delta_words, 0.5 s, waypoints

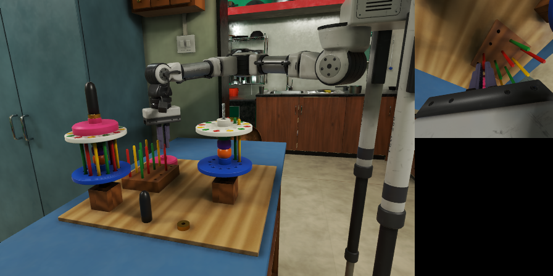R -150 234 839, 0 100 0, -89 0 -45, 7. Base. Camera 1172, -1 25 97, 100 4 0

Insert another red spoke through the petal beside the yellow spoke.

R up 33 close 7
